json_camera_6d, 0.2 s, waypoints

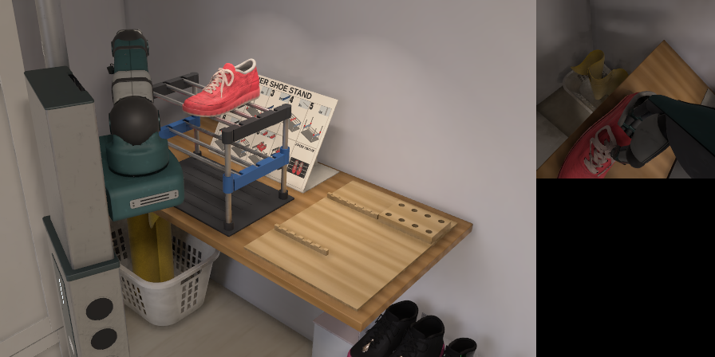R -479 -184 2058, -42 91 -1, 52 25 82, 18, tips 13 23 124, 23 55 125, 6 57 125. Base. Camera 929, 2 -88 -48
{"arm": {"position": [-0.479, -0.184, 2.058], "rotation": [-0.746, -0.333, 0.576, 0.520, 0.249, 0.817], "gripper": 0.018, "thumb": [0.013, 0.023, 0.124], "index": [0.023, 0.055, 0.125], "middle": [0.006, 0.057, 0.125]}, "base": [0.000, 0.000, 0.000]}

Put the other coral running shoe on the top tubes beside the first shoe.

{"arm": {"position": [-0.478, -0.184, 2.058], "rotation": [-0.746, -0.333, 0.577, 0.520, 0.250, 0.817], "gripper": 0.002, "thumb": [0.016, 0.033, 0.122], "index": [0.022, 0.051, 0.123], "middle": [0.005, 0.052, 0.122]}, "base": [0.000, 0.000, 0.000]}
